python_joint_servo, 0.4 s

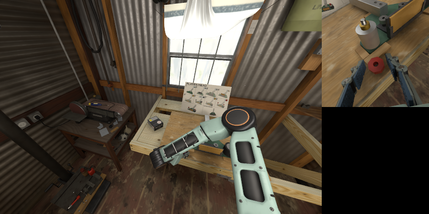R joints -11 67 58 126 -115 96 -27, 420 272 41, 75 -20 -63, -26 -97 0, 53. Torso joints 413. Base. Camera -5 181 688, 69 43 -58, 53 -85 0
arm.servo_j([-0.194, 1.178, 1.016, 2.191, -2.008, 1.683, -0.473])
arm.gripper.move(0.053)
torso.move(0.413)
base.move(0.000, 0.000, 0.000)

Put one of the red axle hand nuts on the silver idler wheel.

arm.servo_j([-0.197, 1.180, 1.013, 2.191, -2.009, 1.685, -0.469])
arm.gripper.move(0.025)
